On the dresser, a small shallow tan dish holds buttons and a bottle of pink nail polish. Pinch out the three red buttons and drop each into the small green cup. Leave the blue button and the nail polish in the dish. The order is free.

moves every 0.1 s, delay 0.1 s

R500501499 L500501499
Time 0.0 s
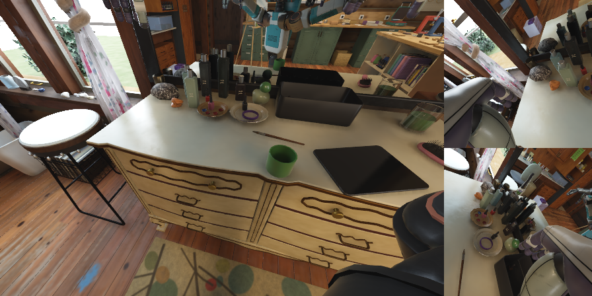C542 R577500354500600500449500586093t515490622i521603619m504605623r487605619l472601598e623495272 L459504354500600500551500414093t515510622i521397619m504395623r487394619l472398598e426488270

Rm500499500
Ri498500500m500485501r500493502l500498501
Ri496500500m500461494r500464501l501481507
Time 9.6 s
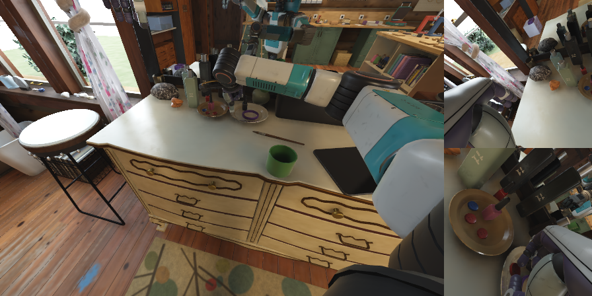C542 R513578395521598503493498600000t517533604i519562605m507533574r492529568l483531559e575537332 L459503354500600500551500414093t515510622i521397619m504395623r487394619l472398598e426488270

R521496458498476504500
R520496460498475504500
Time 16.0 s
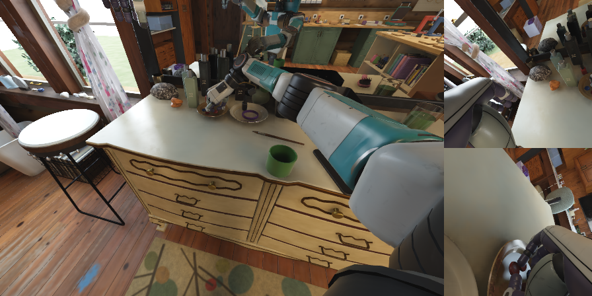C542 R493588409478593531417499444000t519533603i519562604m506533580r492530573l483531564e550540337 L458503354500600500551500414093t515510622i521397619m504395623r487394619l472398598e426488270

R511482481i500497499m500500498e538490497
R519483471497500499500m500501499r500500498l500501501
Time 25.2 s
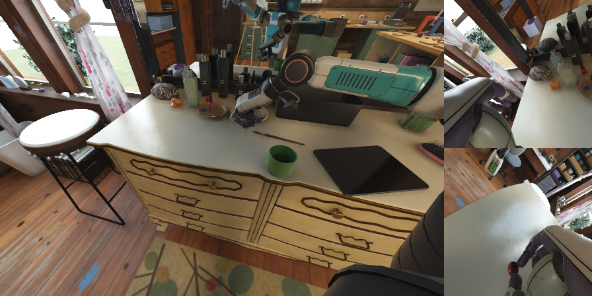C542 R523574358503599516402500518000t518534604i519561605m507533573r492530566l483531559e612529306 L459504354500600500551500414093t515510622i521397619m504395623r487394619l472398598e426489270

R531498461491499501500e524490463
R530499460492499501500e522493460
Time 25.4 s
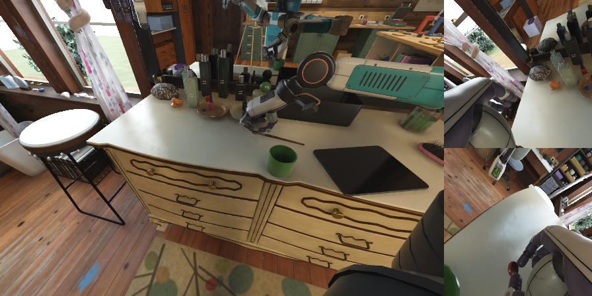C542 R530573350502599511401500517000t518534604i519561605m507533573r492530566l483531559e618527298 L459504354500600500551500414093t515510622i521397619m504395623r487394619l472398598e426489270

R530500461493500501500
R527502465494500501500
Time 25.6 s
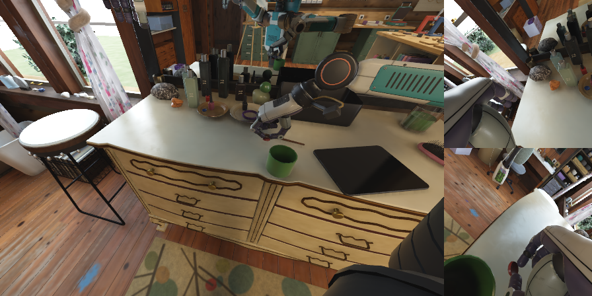C542 R536573341501600506401500517000t518534604i519561605m507533573r492530566l483531559e623525289 L459504354500600500551500414093t515510622i521397619m504395623r487394619l472398598e426489270

R522505472495499501500
R514505482
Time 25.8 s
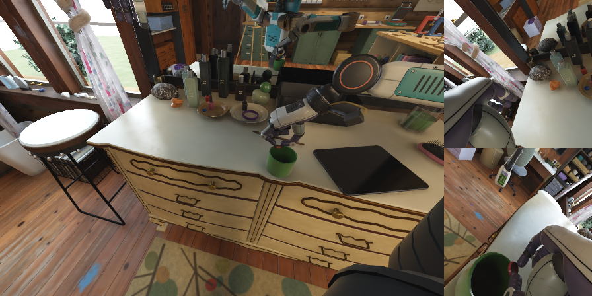C542 R542573333500600502401500517000t518534604i519561605m507533573r492530566l483531559e627523280 L459503354500600500551500414093t515510622i521397619m504395623r487394619l472398598e426489270

R506503492
Rt500503498i501496498m500500501r499500499l501500501
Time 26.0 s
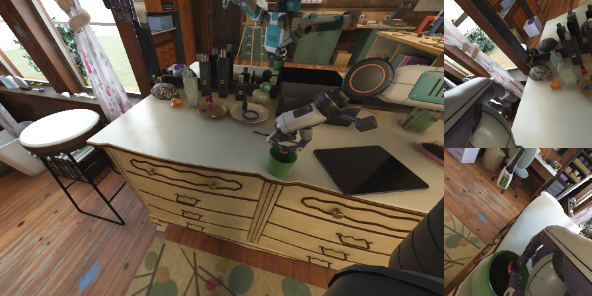C542 R545574330500600501401500516000t518534604i519561605m507533573r492530566l483531559e628522275 L459504354500600500551500414093t515510622i521397619m504395623r487394619l472398598e426489270

Rt499502498m500500502r499500501l501500503
Rm500500503r500500502l501500504
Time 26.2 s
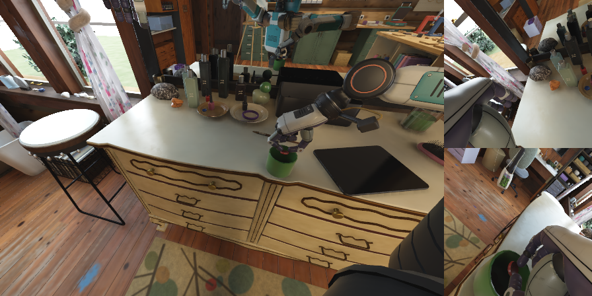C542 R545574330500600500401500516000t518534604i519561605m507533573r492530566l483531559e629522274 L459504354500600500551500414093t515510622i521397619m504395623r487394619l472398598e426489270

Rt500501499i500498499m500500501r500500501l500500501
R500500500t501500500i499500500m500500498r500500498l500500498
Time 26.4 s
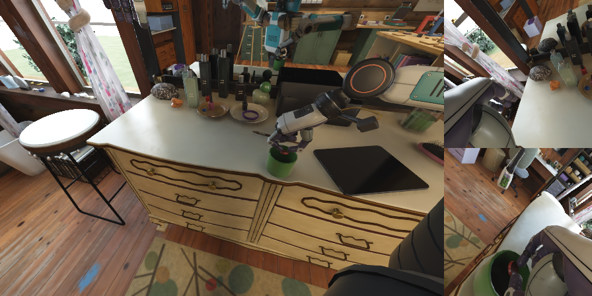C542 R545574330500600500401500516000t518534604i519561605m507533575r492530568l483531561e629522274 L459504354500600500551500414093t515510622i521397619m504395623r487394619l472398598e426489270

R500499500t500499500m500500498l500500498
R500498500i500501500
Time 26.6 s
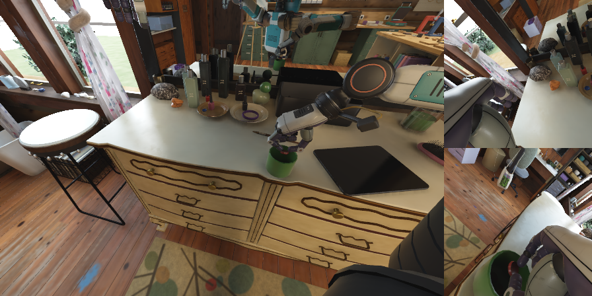C542 R545574330500600500401500516000t518534604i518561605m507533574r492529567l482531559e629522274 L459504354500600500551500414093t515510622i521397619m504395623r487394619l472398598e426489270

R499492500t500498500i500502500r500500499
R497482500t500495500i500505500m500500505r500500504l501500504
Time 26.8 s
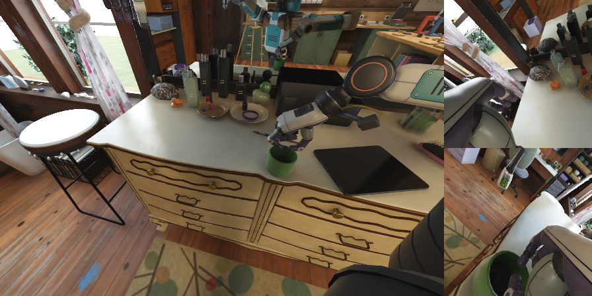C542 R545573330500600500401500516000t518533604i518562605m507533574r492529567l482531559e629522274 L459504354500600500551500414093t515510622i521397619m504395623r487394619l472398598e426489270

R492471502t500492501i499508500m500500507r500500506l500500506
R485462504t499491501i499510501m499503510r500499506l500501509
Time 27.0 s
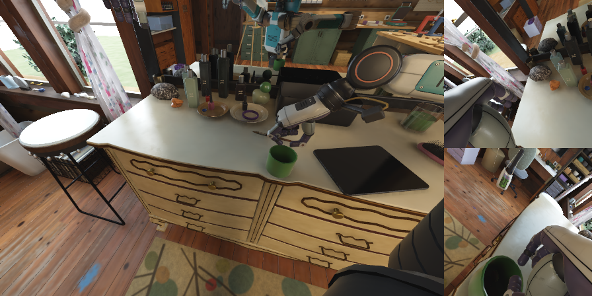C542 R544567330500600500401500516004t518530604i518565605m507533576r492529569l483530561e628522275 L459504354500600500551500414093t515510622i521397619m504395623r487394619l472398598e426489270

R480462505t499492501i499509500m499503508r499500505
R479467505i499506500m499503506r499501503l500502505
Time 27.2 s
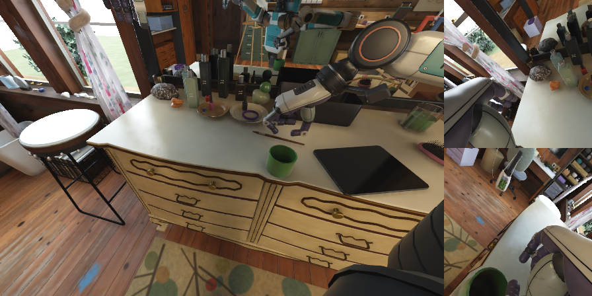C542 R540558331500600500401500516014t518524605i517571605m507534582r492529573l482531566e627522279 L459503354500600500551500414093t515510622i521397619m504395623r487394619l472398598e426489270

R485478503r499501502l500501502
R494491501r500501502l500501502
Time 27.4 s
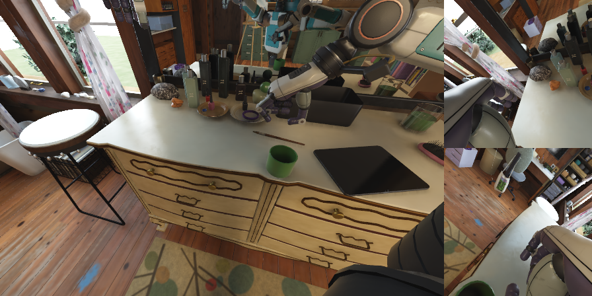C542 R535552332500600500401500516020t517521605i517575605m506536586r491530576l482532568e625523285 L459504354500600500551500414093t515510622i521397619m504395623r487394619l472398598e427489270

Rr500501502l500501502
R500501500
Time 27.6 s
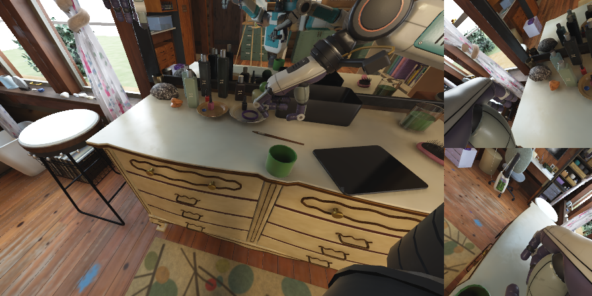C542 R535550333500600500401500516020t517521605i517575605m506536586r491530577l481532569e624523287 L459503354500600500551500414093t515510622i521397619m504395623r487394619l472398598e426489270

R499502500
Rl501500501
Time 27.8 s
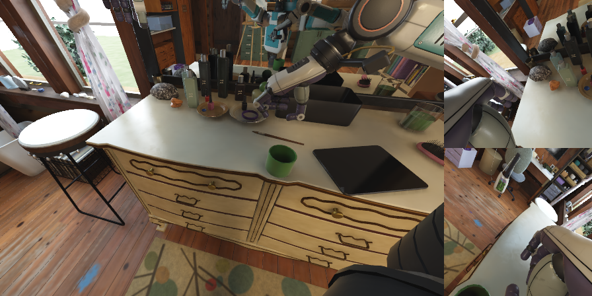C542 R535550333500600500401500516020t517521605i517576605m506536586r491531578l481533570e624523287 L458504354500600500551500414093t515510622i521397619m504395623r487394619l472398598e426489270

hold
R500501500
hold
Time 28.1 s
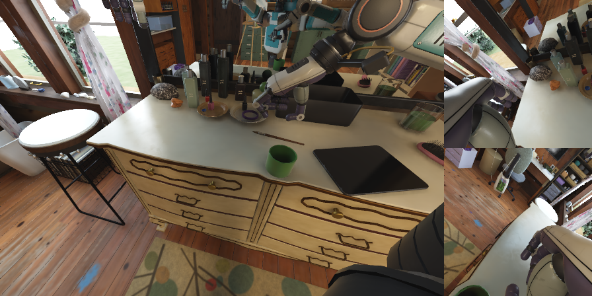C542 R534550333500600500401500516020t517521605i517576605m506536586r491531578l482532570e624523287 L458504354500600500551500414093t515510622i521397619m504395623r487394619l472398598e426489270

hold
hold
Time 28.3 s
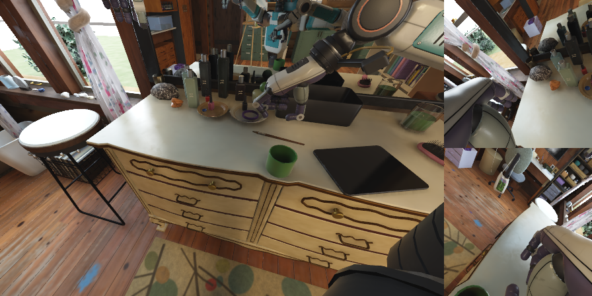C542 R534550333500600500401500516020t517521605i517576605m506536586r491531578l482532570e624523287 L458504354500600500551500414093t515510622i521397619m504395623r487394619l472398598e426489270

hold
hold
